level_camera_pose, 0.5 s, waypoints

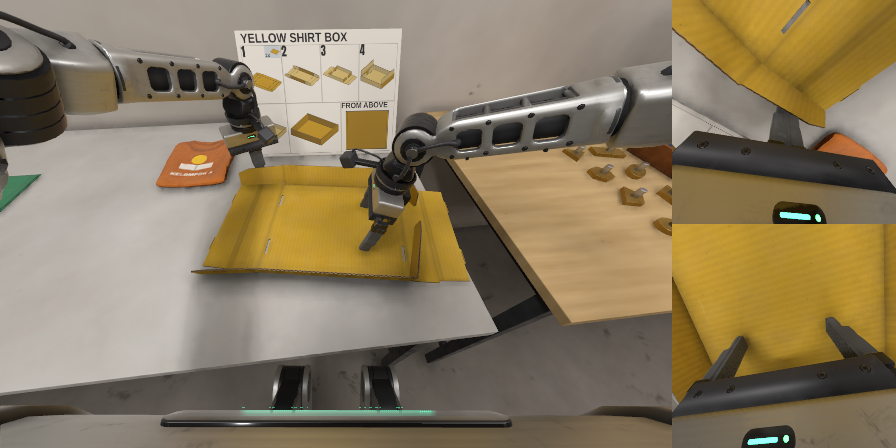R 65 384 309, -26 97 2, 8 0 100, 110. L -195 367 473, -1 100 2, -87 0 -50, 0. Base. Head 0 52. Camera 401, 0 78 62, 100 0 0
R516596327474597502508500600110 L451592368499600502413500450000 B500500500 E500500

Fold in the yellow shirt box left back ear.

R516598327475597501508501600110 L457589354499600499407499463000
